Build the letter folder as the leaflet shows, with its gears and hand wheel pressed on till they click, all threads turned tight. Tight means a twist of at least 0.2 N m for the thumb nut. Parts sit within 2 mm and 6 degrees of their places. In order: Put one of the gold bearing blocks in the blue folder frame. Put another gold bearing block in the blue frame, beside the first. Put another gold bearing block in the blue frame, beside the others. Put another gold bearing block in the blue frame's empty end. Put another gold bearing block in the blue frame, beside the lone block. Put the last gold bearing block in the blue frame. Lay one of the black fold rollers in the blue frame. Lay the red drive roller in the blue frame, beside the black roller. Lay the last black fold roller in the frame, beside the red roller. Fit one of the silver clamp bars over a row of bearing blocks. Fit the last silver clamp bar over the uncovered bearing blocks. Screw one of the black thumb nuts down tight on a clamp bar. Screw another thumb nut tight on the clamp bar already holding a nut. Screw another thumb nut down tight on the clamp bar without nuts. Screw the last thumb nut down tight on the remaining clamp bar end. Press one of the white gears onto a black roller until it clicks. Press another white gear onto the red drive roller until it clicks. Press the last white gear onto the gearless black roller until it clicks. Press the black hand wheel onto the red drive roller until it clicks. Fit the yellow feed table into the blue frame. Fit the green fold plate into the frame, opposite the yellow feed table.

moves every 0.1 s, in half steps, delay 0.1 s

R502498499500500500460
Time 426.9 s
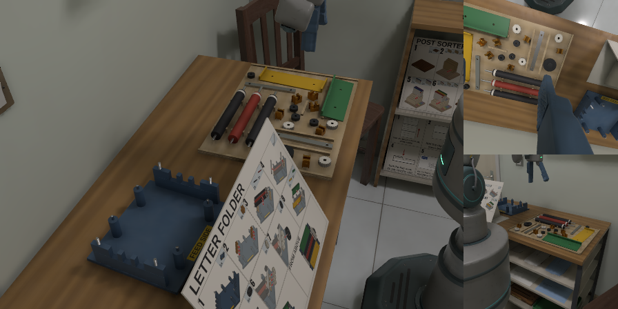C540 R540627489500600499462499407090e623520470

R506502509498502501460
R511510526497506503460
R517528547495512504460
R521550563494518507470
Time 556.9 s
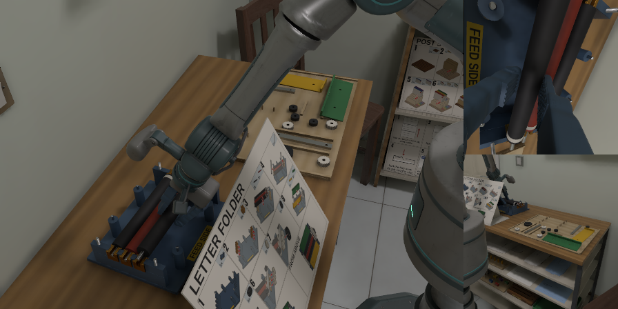C540 R456682417454587520422450537029e549554411

R502508499503502498500
hold
hold
hold
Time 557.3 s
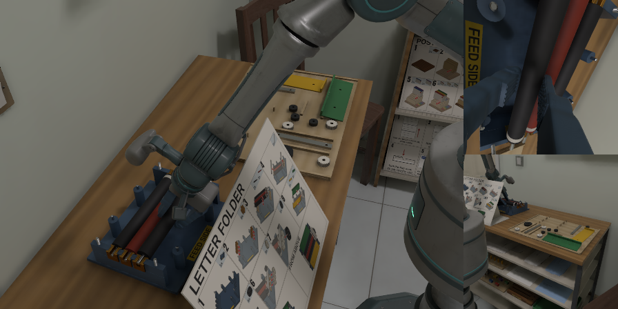C540 R456683417455586524422450536029e548556409

R502490499496500500500
R501474497
R501460497495500503500
R503458498495500503500
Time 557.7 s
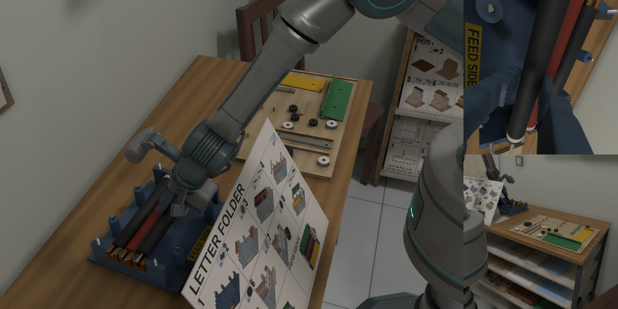C540 R456680417455587522422450537029e549553410

R503470498
hold
hold
hold
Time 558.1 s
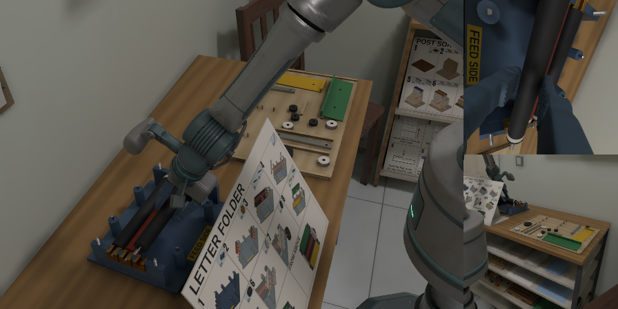C540 R456677416454587520422450538029e551551411

hold
R504504500
R504512502498498501500
R504514502
R506510506
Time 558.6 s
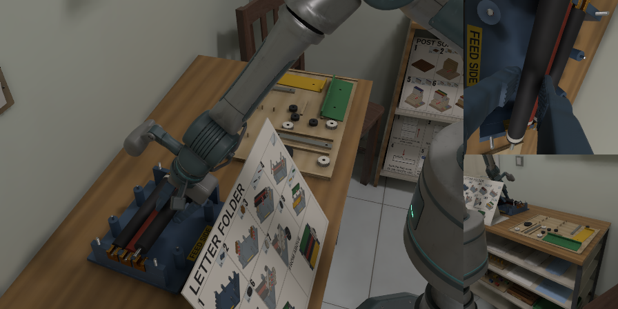C540 R456678416454587520422450538029e550552411

R508508505
R508508505
R505512501502500499500
R504514500506498499500
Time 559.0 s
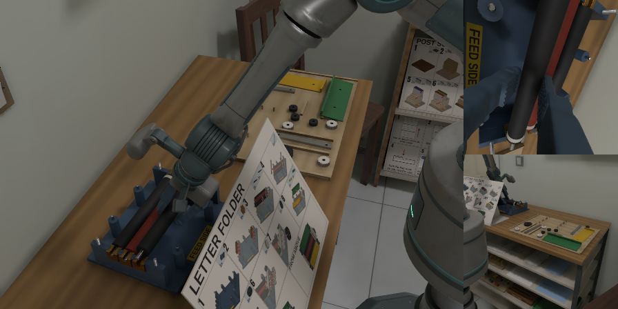C540 R456681417454587519422450537029e549553411

R502512499506500499500
R502506499
hold
R502504499499500498500
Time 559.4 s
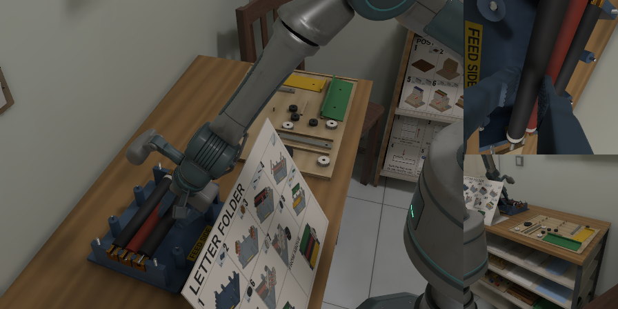C540 R456683417454586522422449536029e548555410

hold
hold
hold
hold
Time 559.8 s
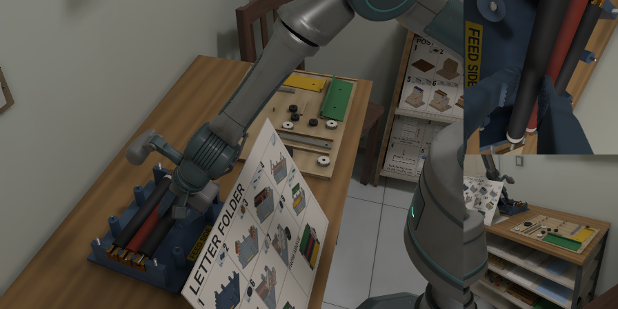C540 R456683417455586522422450536029e548556410

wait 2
R502490499498500501500
R502474499496500500500
R502460499494500501500
R503456498495500503500
R503470498
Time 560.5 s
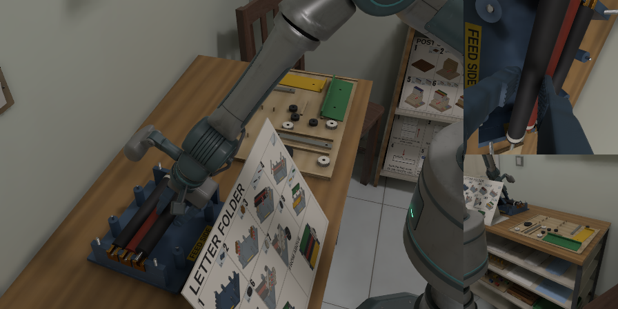C540 R456680417455587521422450537029e549553410

hold
hold
hold
hold
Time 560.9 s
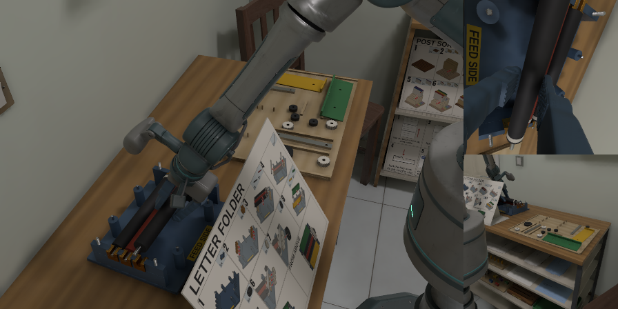C540 R456677417454586520422450538029e551551411

R506504501498500501500
R507512500
R508516502
R507510503
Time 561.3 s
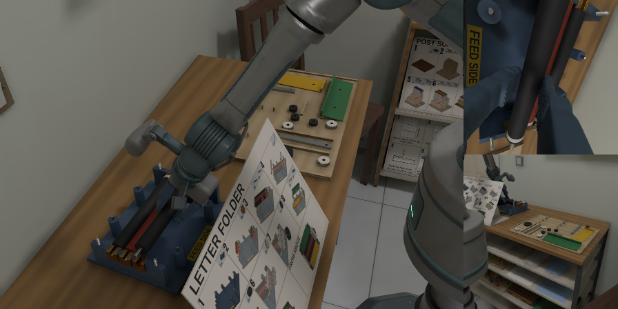C540 R456679417453586519422450538029e550552411

R508508505500498500500
R508508505
R505512501502498499500
R504514500503500498500
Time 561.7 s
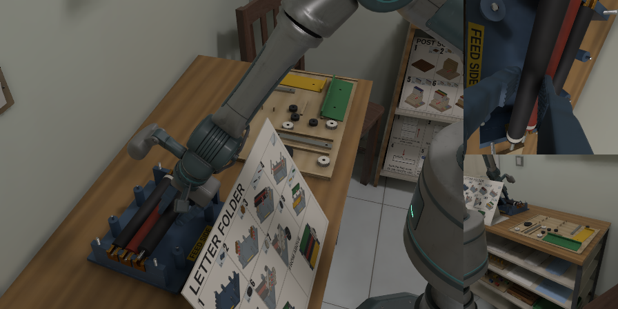C540 R457681417453586519422450537029e549553411

R502512499505500497500
R502506499503502498500
R503506501
hold
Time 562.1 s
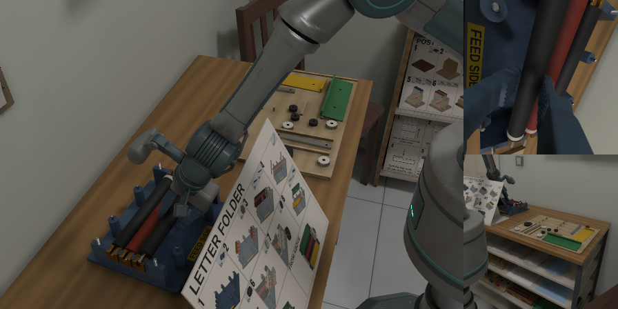C540 R456683417455587520422450537029e548555411

hold
R502486499500500500500
R502472499
R501458497497498502500
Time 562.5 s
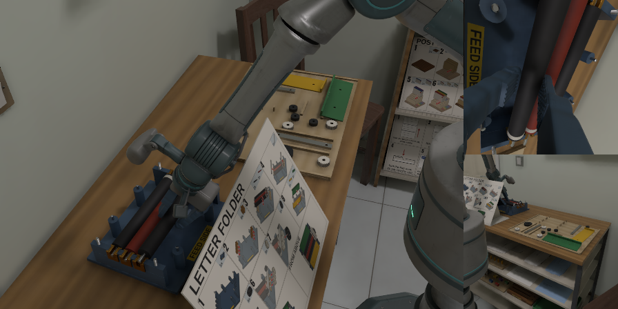C540 R456682417455587521422450537029e548555410

R503458498
R503470501497500502500
hold
hold
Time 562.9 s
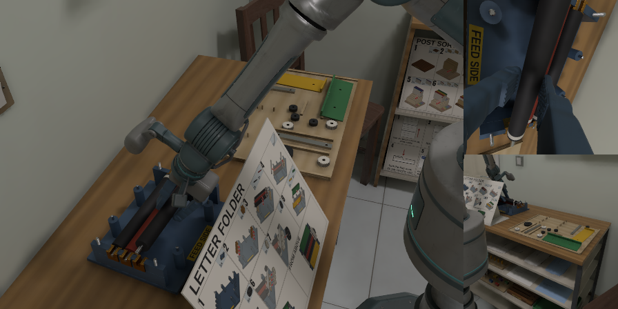C540 R456676416454587519422450538029e551551411

hold
hold
R505500504502502499500
R506506506503502498500
R505510504503502498500
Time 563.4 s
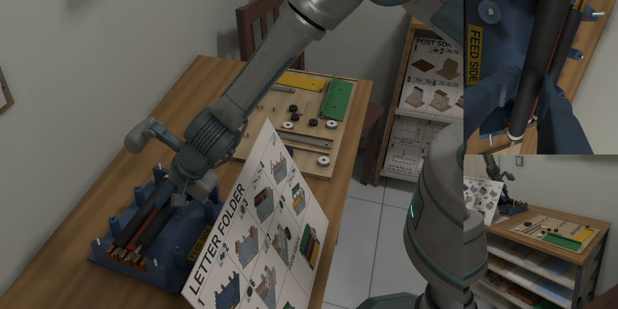C540 R456677417454587520422450538029e551551411

R501510502504502500500
R503508501
R504508502
R506506501
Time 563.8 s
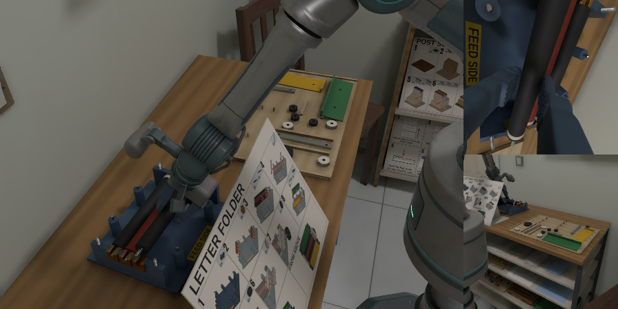C540 R456679417455587523422450538029e549553410

R504506502502500499500
R503504501
R503504501503500498500
R504504500
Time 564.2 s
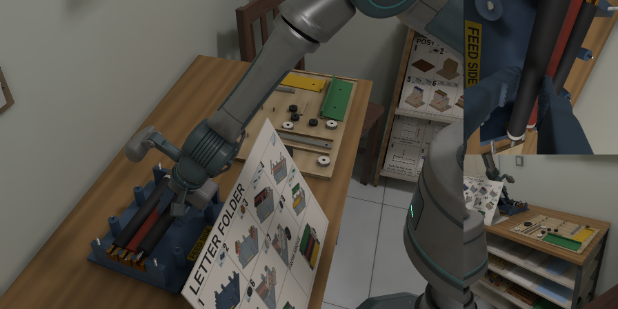C540 R456681417456587523422450537029e548554410

R504504500502500499500
R503502501
R504502502
hold
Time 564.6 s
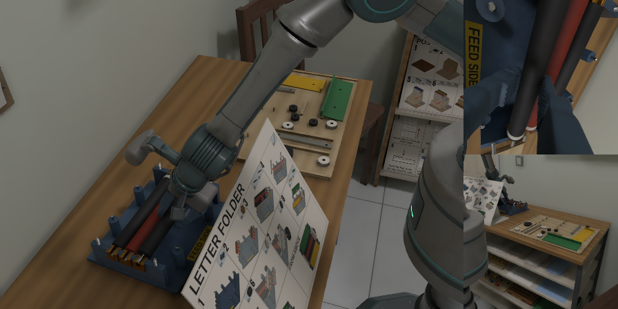C540 R456683417457587524421450536029e548556409

hold
R503498501502500499500
hold
hold
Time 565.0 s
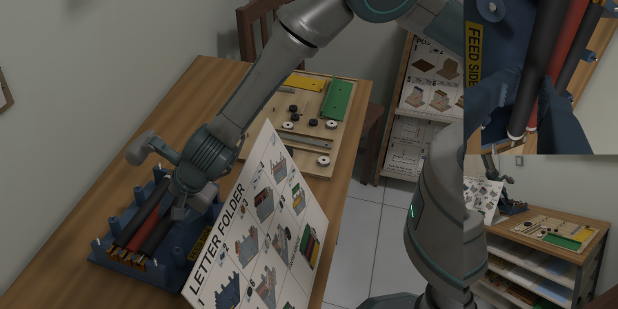C540 R456683417456587524421450536029e548556409

hold
R501500502500500500510
R502500503500500500504
hold
hold
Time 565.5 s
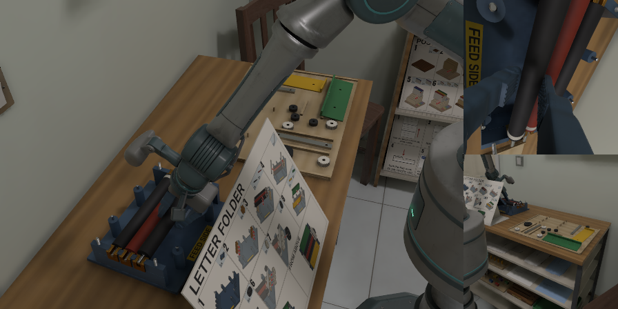C540 R456683417457587525421450536036e547556409

hold
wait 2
R501500502500500500506
hold
hold
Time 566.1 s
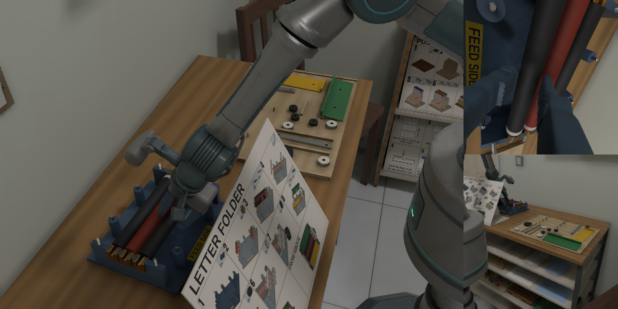C540 R456683417457587525421450536033e547556409

hold
R506494501
R509484499
R514466496
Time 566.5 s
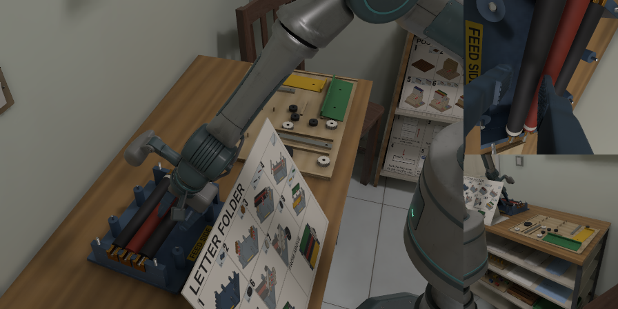C540 R456683417457587525421450536039e548555409

R519448493
R521434492
R516428492
R511444495
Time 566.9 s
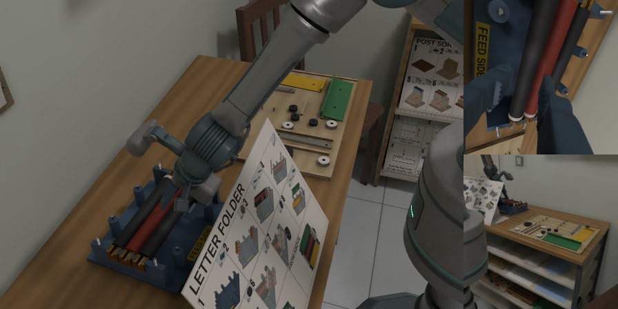C540 R459674416456587525421450536039e553549409

R506470498
hold
hold
hold
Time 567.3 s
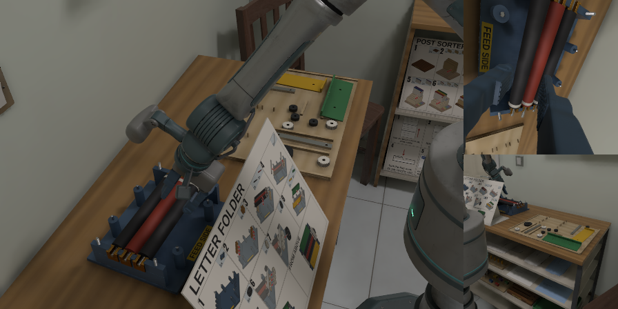C540 R460667415457587525421450536039e556545409

R512484519501502502482
R520472542502502503500
R535472577502502503500
R546486604503504501500
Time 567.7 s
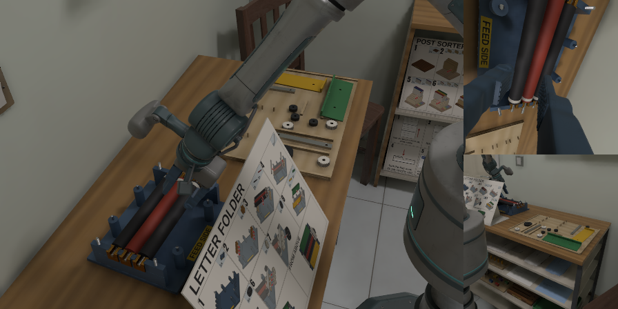C540 R461665418456586526422449536036e558543410

R553494621503502501500
R553496626504500502500
R555496627
R556498626501500502500
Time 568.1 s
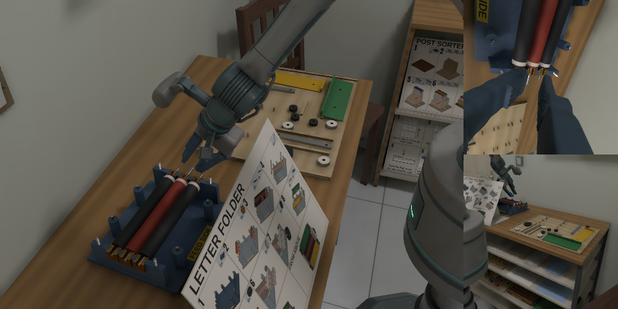C540 R472663444455585528423447536021e565536424

R556500626498498501500
R556500626498496501500
R557498626497496502500
R556498623497496502500
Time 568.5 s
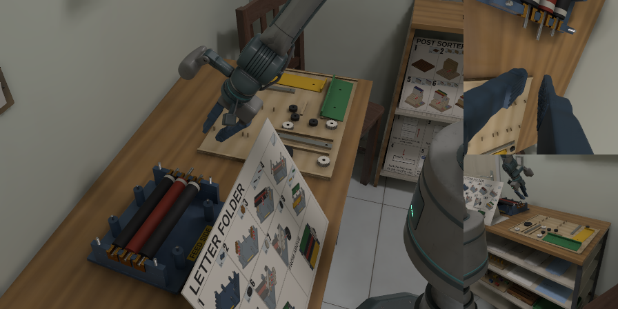C540 R481663467454585526423447535021e569534435

R555498624497498502500
R554500624496498500500
R555500624496498500500
R557500624496498498500
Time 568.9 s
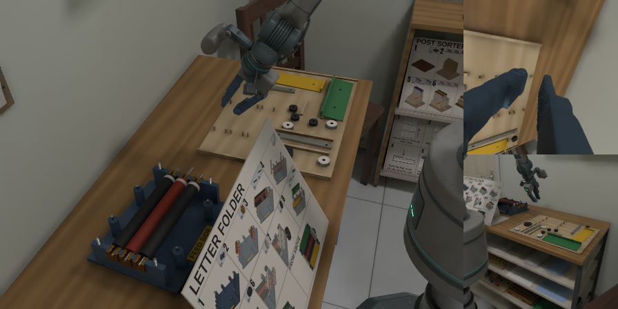C540 R492663492452585523423447534021e575534449

R555498623498498497500
R555500625500498496500
R555500626502500496500
R555500623502502496500
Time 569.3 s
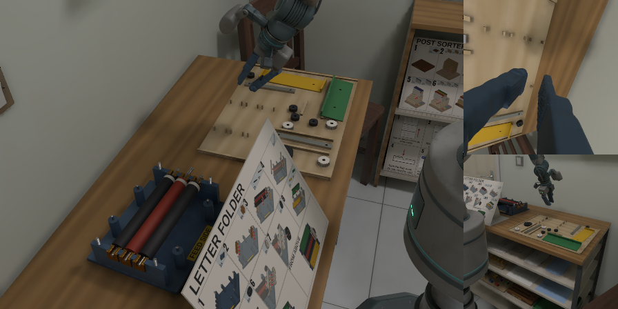C540 R503663518453586520421449534021e581536463

R552498615505504497500
R546498605505506497500
R536496581
R526496555504506500500
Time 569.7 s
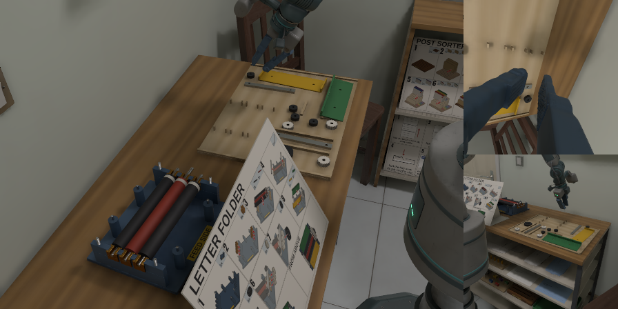C540 R513664542456587522420450535021e585541475

R514496527
hold
hold
hold
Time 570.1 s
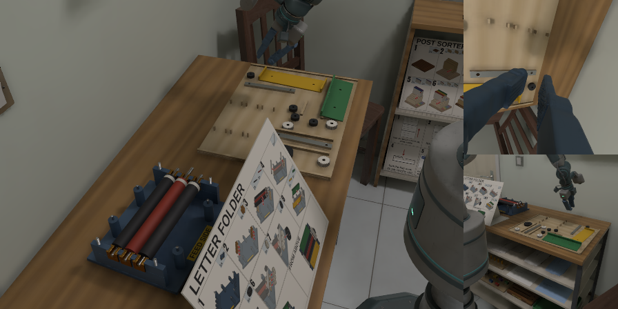C540 R516664550456587525421450536021e587543478

hold
hold
R498496494
R497498492
hold
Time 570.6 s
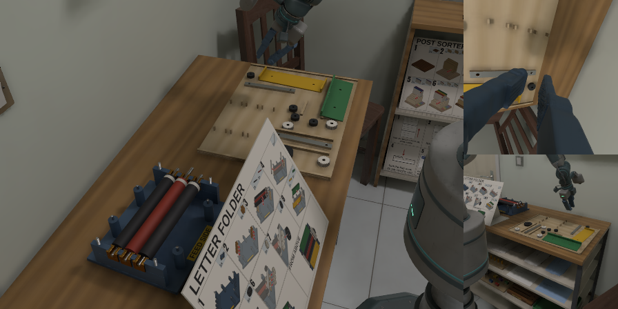C540 R516663550456586525421450536021e587543478

hold
hold
B500502500
B500511500
B499526500
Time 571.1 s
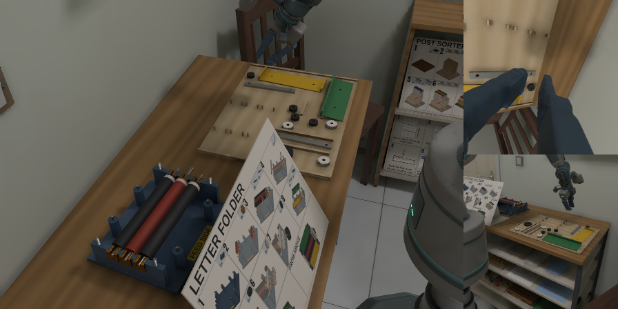C540 R516664549456586525421450536021e586543476

B499540500
B499546500
B500541500
B500526500
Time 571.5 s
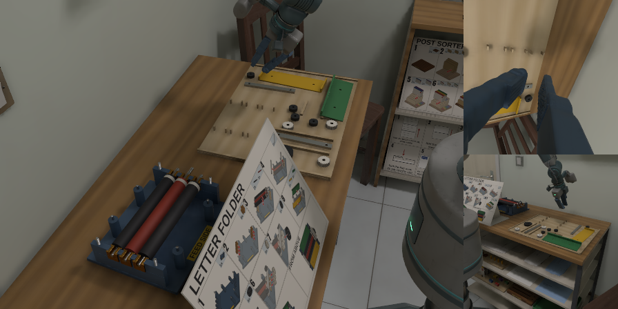C540 R510663534456586525421450535021e580543461

hold
hold
hold
hold
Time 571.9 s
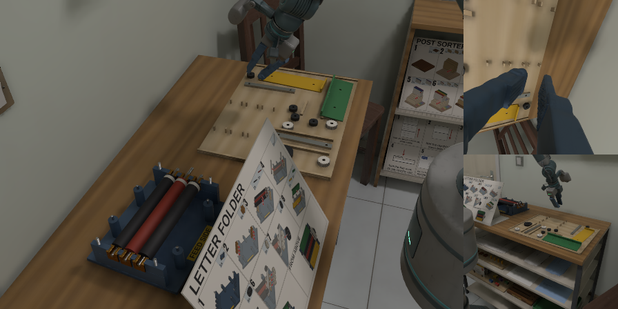C540 R509664531456586525421450536021e579543459

R500496493500500500500
R501496494
hold
R502496499
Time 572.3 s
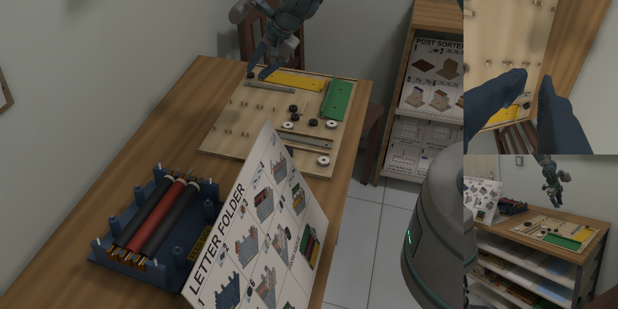C540 R509664531456587525421450536021e579543459

hold
hold
R506498510497516499500
R513502525492532498500
R520514540488548496500
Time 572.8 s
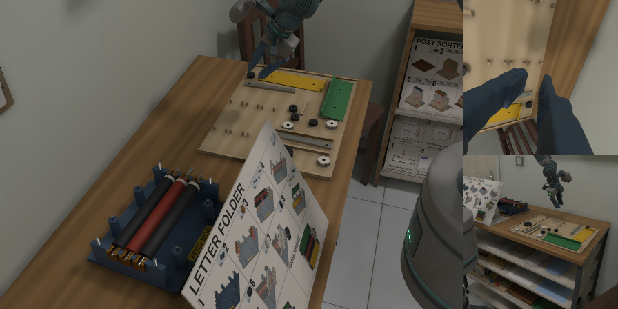C540 R509664532459587526424451542021e579543459

R527528547483558495500
R528538553483566494500
R532544558484572494500
R533546560487578494500
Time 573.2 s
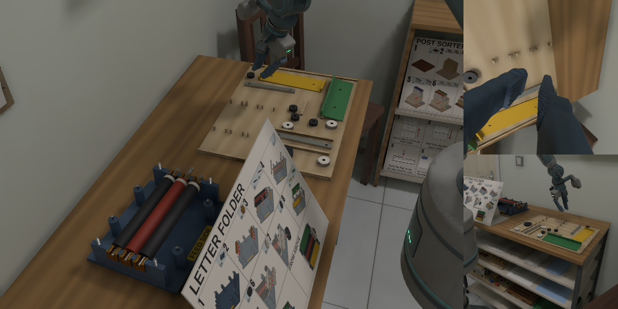C540 R515672544476592529451462578021e575552465

R536550567491586495500
R537554572494590493500
R538556570497588493500
R534552562500580494500
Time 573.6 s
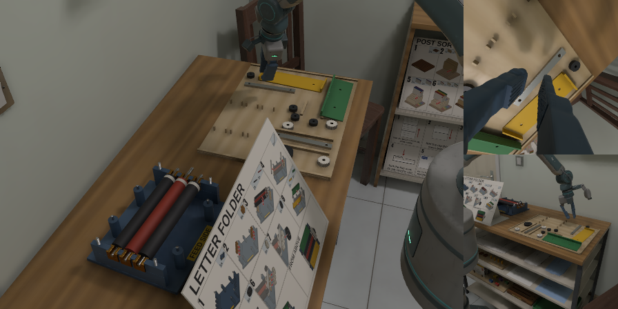C540 R521681556496595531496469595021e571563472

R526546544502560496500
R518536525502540498500
R509520510
R504504500502506499500
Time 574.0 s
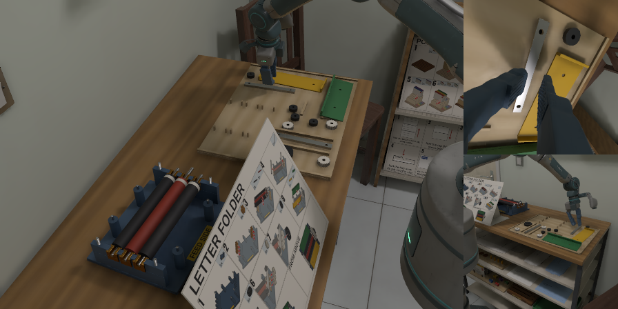C540 R526691565510595529531469590021e568579478

R501498497
hold
hold
hold
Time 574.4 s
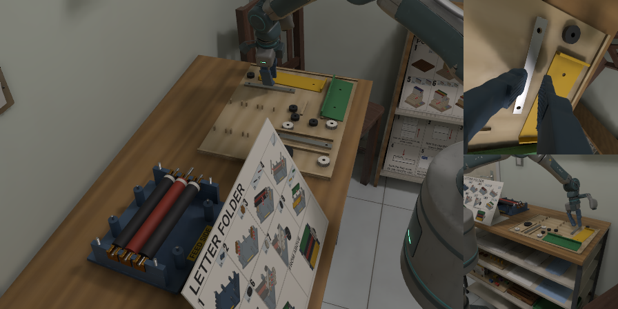C540 R526691565510595530531469590021e567581479

R500498496
R501502493
R501516493
R502532495
R501540497
